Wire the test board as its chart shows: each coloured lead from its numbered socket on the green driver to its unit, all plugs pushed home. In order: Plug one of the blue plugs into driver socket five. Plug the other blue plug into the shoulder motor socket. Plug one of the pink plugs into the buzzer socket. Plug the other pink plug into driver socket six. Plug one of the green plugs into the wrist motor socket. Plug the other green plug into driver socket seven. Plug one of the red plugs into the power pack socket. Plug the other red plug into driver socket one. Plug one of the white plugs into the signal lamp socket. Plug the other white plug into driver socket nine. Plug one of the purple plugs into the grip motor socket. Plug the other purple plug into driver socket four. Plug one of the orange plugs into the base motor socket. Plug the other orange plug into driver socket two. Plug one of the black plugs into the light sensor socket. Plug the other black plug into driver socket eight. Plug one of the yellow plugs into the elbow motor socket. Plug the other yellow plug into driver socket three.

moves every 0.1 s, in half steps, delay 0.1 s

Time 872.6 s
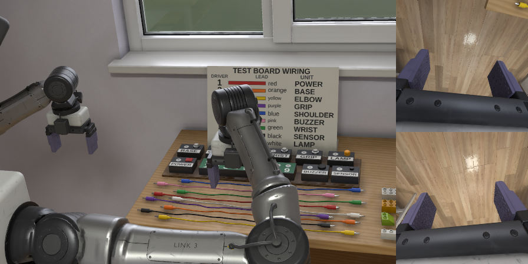C527 R501671523500600500596500472094e512661450 L399682600500600500596500472094e325670597

hold
R500496500 L500496500
R500486500e500486500 L500486500e500486500
R500472500e500470500 L500472500e500470500
R501458501e500458500 L500458500e500458500
R500450500e500454503 L500450500e503454500
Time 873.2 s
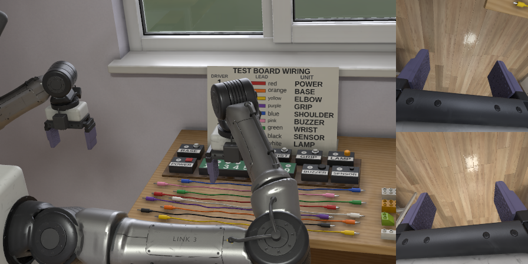C527 R501666523500600500596500472094e512656450 L399676600500600500596500472094e325664598

R500448500e500454503 L500448500e503452500
R500454500e501456501 L500454500e501456501
R500462500e500460500 L500462500e500462500
R500464500e500462500 L500464500e500462500
R500460500e500462500 L500462500e500460500
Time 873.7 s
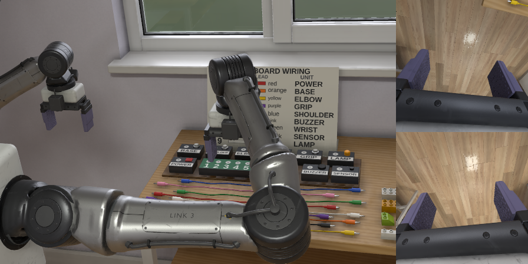C527 R501654523500600500596500472094e512644451 L399664600500600500596500472094e325652598

R500462500e500462500 L500462500e500462500
R500462500e500462500 L500460500e500462500
R500464500e500464500 L500464500e500462500
R500466500e500466500 L500466500e500466500
R500466500e500466500 L500466500e500466500
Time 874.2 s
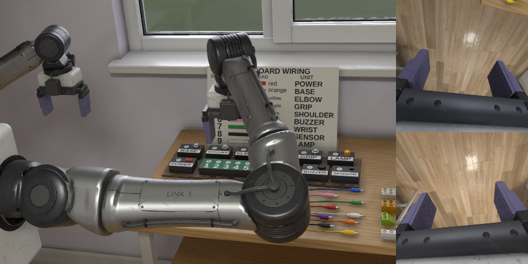C527 R501643523500600500596500472094e512634451 L399654600500600500596500472094e325642598

R500466500e500466500 L500466500e500466500
R500474500e500468497 L500474500e499470499
R500486500e499478496 L500486500e497480500
hold
hold
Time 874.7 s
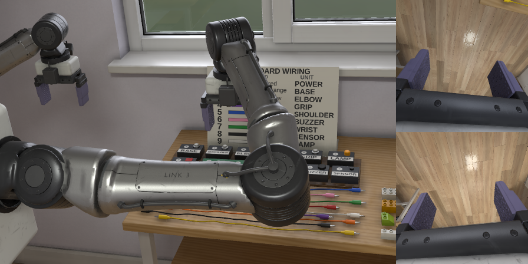C527 R501638523500600500596500472094e512628450 L399649600500600500596500472094e325636598

hold
hold
hold
B504500500
B512500500
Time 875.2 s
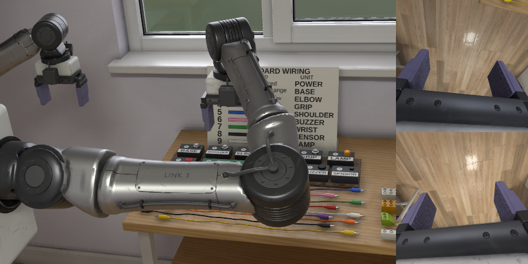C527 R501638523500600500596500472094e512628451 L399649600500600500596500472094e325636598

B523500500
B534500500
B543500499
B551500499
B558500499
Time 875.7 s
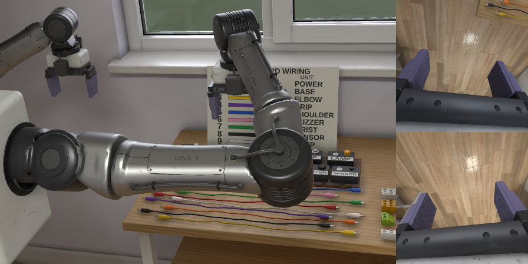C527 R507638541500600500596500472094e518628469 L405649619500600500596500472094e331636616

B564500499
B567500499
B567500500
L500500500 B566501500
B564501499
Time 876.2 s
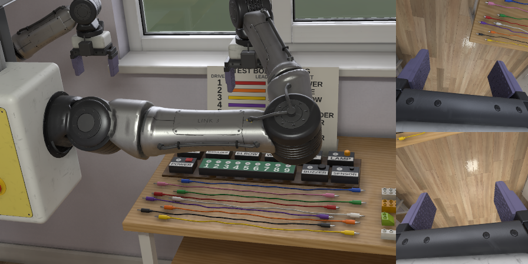C527 R517638575500600500596500471094e528628503 L415649653500600500596500472094e341636651

B560500499
B554500499
B546500500
B537500500
B527500500
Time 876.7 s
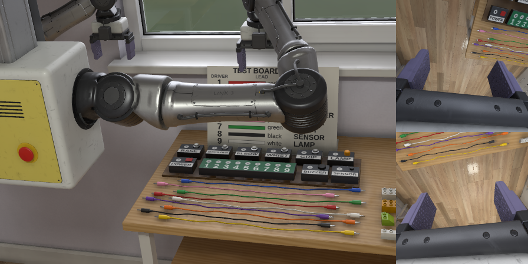C527 R525638602500600500596500471094e536628529 L423649680500600500596500471094e349636677

B516500499
B506500500
hold
hold
hold
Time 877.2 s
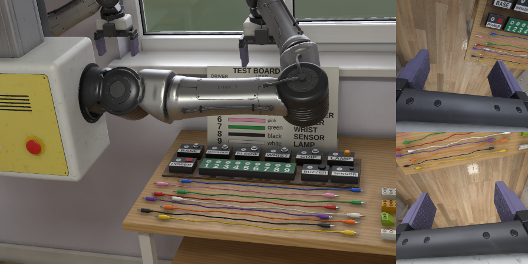C527 R526638605500600500596500471094e537628533 L424649683500600500596500471094e350636681

hold
hold
R501504499500502500500
R504510499500508503500
R506520497500518508500
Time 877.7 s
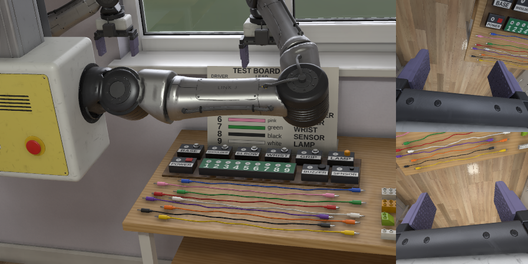C527 R526639605499600500595501469094e537628532 L425649683500600500596500471094e350636681

R507530496500526514500
R507540496500532517500e494536489
R507550499497538520500e494548489
R504560501497542523500e493556496
R500568506494546525500e490562496
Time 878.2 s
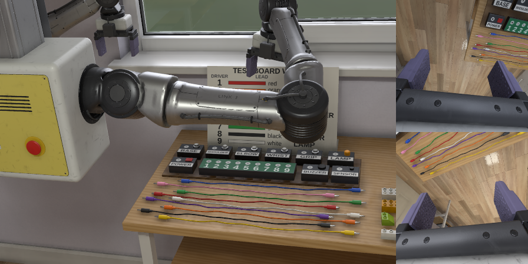C527 R528650605483598501579515441094e535639530 L425649683500600500596500471094e350636681

R492576511492548528500e489566500
R483578520489548531500e487568507
R475582528487546533500e486574517
R465582536485542533500e485574524
R456578541482538530500e485572533
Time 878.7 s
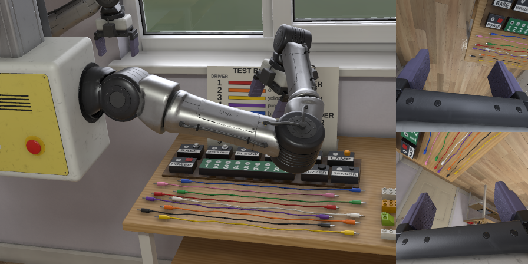C527 R523672611456590503540523411094e532658533 L425649683500600500596500471094e350636681

R451570547480534528500e483566540
R445564550479530527500e483560542
R442556550479526524500e483552545
R442546547480520520500
R446536543483516517500
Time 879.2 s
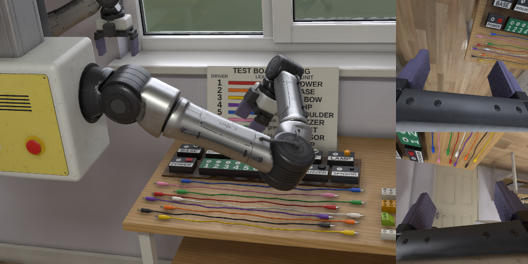C527 R508689623437578501511510401094e527673545 L424649683500600500596500471094e350636681

R453528536484512513500
R465520527487508510500
R476514518492506506500
R487508510
Re503496503
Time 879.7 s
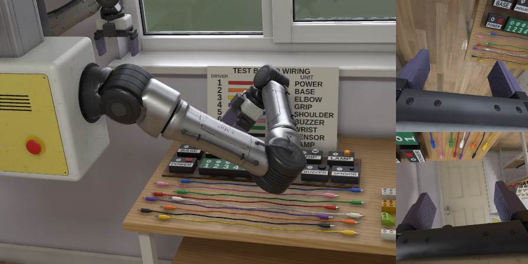C527 R499694630431572498503500400094e524679552 L424649683500600500596500471094e350636681

R500500500500500500500
hold
hold
R497504503500500500460e501498501
R493514507500504503460e504494499
R480538517501518513460e496506487
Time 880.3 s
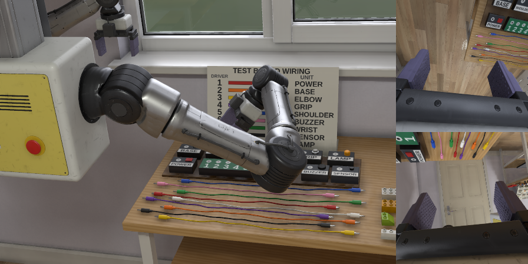C527 R498694631431572498503500400094e525677552 L425649683500600500596500471094e350636681

R468562527503536523500
R459580530504550530460
R458586531507556532460
R462580527510550530460
R468568521509538523460
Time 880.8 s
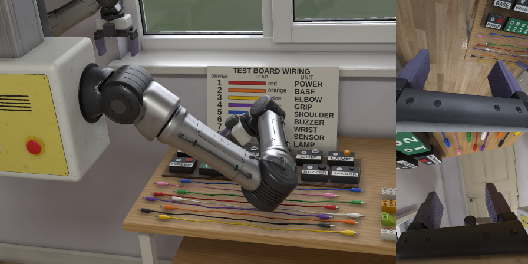C527 R489713638421554529466500406060e513692542 L424649683500600500596500471094e350636681

R479544513506522511464
R490522507
hold
R500502500500500500500
hold
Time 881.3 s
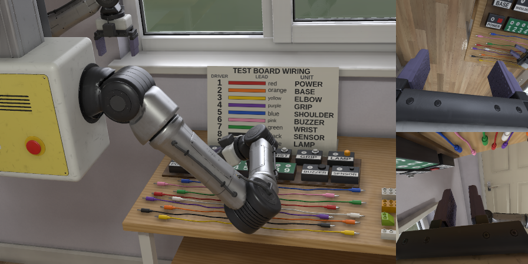C527 R485721640422547541453500412019e508697540 L425649683500600500596500471094e350636681

hold
R494504503
R484510510
R459528524500502500500
R434546538500504500500
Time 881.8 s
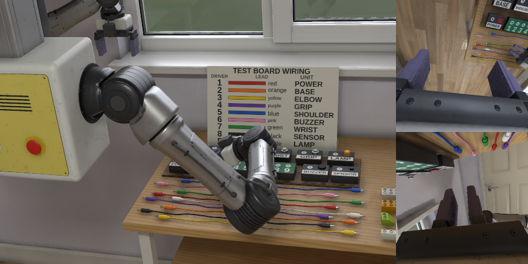C527 R483723642422547541453500412019e506699542 L425649683500600500596500471094e350636681

R420560544500506500500
R422564544
R446558531
R472544517500502500500
R490530504
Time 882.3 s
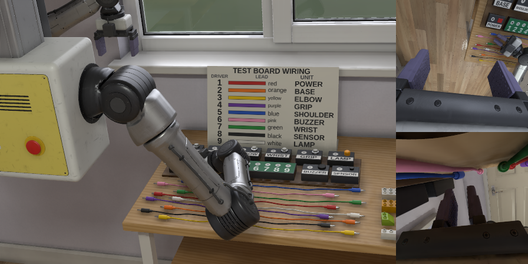C527 R465738651423546544451500413019e495708550 L424649684500600500596500471094e350636681

R497516500
R500508500
hold
hold
R500502500499500499482
hold
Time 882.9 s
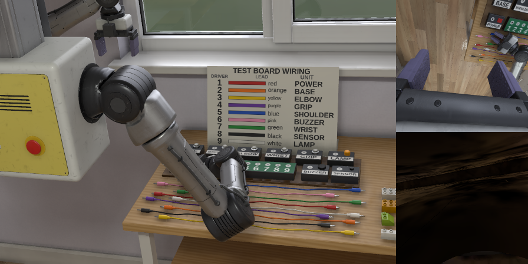C527 R464741652423546544450500413019e494708551 L425649683500600500596500471094e350636681

R501502501500500500500
hold
hold
hold
hold
hold
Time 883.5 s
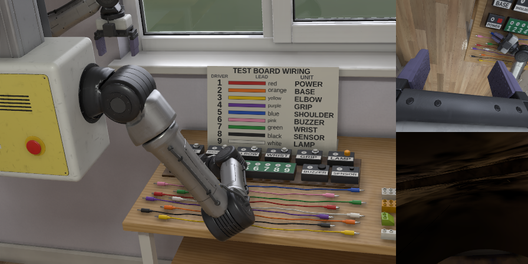C527 R465741652423547544450500413011e494708551 L425649684500600500596500471094e350636681

R499496499
R500484497499498499500
R507460499496490490500
R518440501491478483500
R527434504489462472500
R530440504486452460500
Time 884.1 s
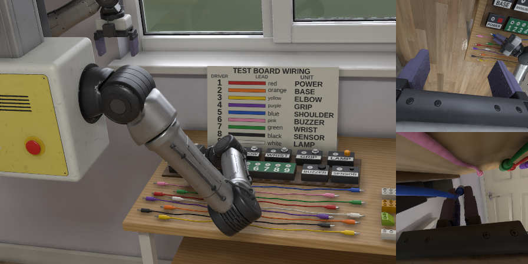C527 R467732652424555533460500408011e503702557 L425649683500600500596500471094e350636681

R535448504488446455500
R540454503493446453500
R542460500497446452500
R542466500500446452500
R544472498504446453500
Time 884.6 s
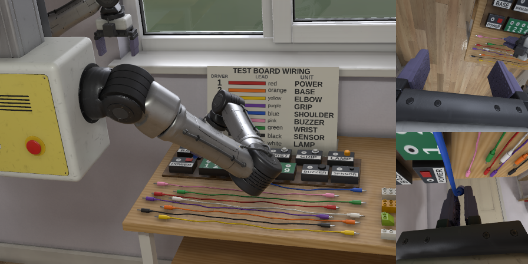C527 R477719653448585496509501400011e515688576 L425649683500600500596500471094e350636681

R545474497511446455500
R547478496515446456500
R547482496520446457500
R547486496525446460500
R548488494528446463500
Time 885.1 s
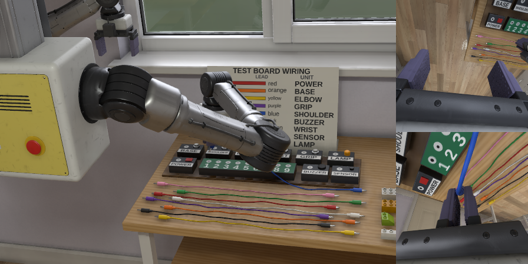C527 R489713652491599494557500418011e522677578 L425649683500600500596500471094e350636681

R551488494532448467500
R551490497537448469500
R554494500539446472500
R555498504539448477500
R559518514532460484500
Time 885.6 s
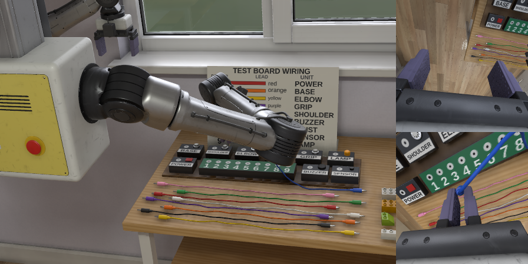C527 R503711651515594529590500456011e531667561 L424649683500600500596500471094e350636681

R558544521523474491500
R537568517513486499500
R513578507506496500500
R500564500
R497540500
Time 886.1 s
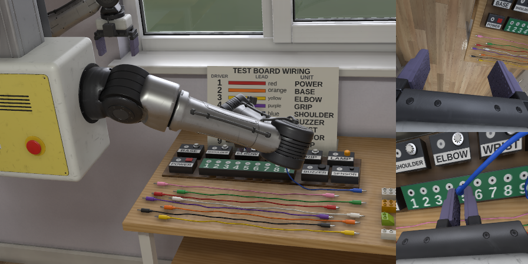C527 R513725655514588545596500472011e530670557 L425649683500600500596500471094e350636681

R501518499
hold
hold
R499500501
hold
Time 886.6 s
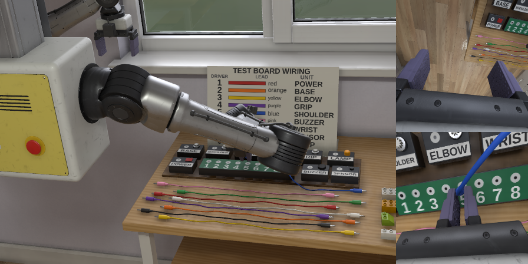C527 R513728655514588545596500471011e529671557 L424649683500600500596500471094e350636681

hold
R500504500499500499500
R500510500
R500510500
R500510500
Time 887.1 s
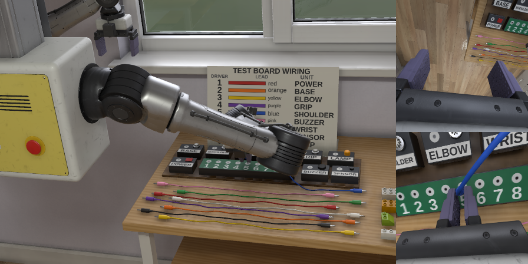C527 R513730655514588545596499471011e528672557 L424649683500600500596500471094e350636681

R500508500
R500508500
R500510497
R497510497
hold
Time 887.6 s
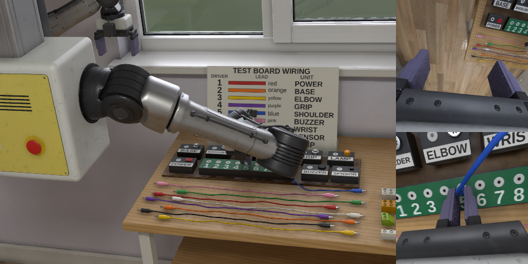C527 R513732655515588545596499471011e528673557 L425649684500600500596500471094e350636681

hold
R497510497
R499516496496498501500
R499520496
R497522494493500501500
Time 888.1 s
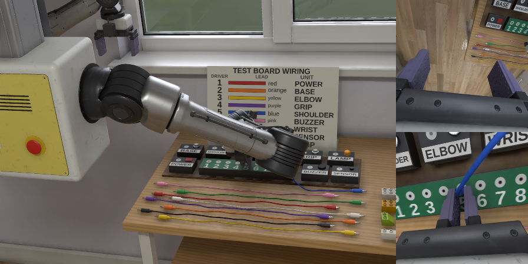C527 R513733655514588545596499472011e528673557 L425649684500600500596500471094e350636681

R496522493
R496520493
hold
hold
hold
R497510494494500503514
